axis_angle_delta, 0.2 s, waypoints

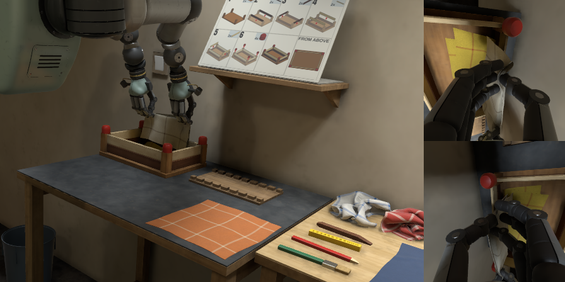R 728 -76 175, 31 -11 -94, -94 13 -32, 3, tips 0 -5 141, 23 10 144, 0 16 145, -23 -5 144. L 745 112 160, 31 -10 -95, 94 -13 32, 1, tips 0 16 143, 23 4 144, 0 -2 146, -23 4 144. Base. Camera -612 -873 480, 86 44 -24, 48 -88 9

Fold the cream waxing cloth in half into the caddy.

right position: 1.1 -0.1 0.6; rotation: -0.59 -0.61 0.53 0.9; gripper: 0.0; thumb: 0.0 0.2 -0.1; index: 0.0 0.1 0.0; middle: 0.0 -0.2 0.0; ring: 0.0 -0.2 0.0
left position: 1.1 -0.2 0.4; rotation: -0.62 -0.66 0.43 0.9; gripper: 0.0; thumb: 0.0 -0.8 -0.3; index: 0.0 0.1 -0.1; middle: 0.0 0.6 -0.2; ring: 0.0 0.1 0.0
base: 0.0 0.0 0.0
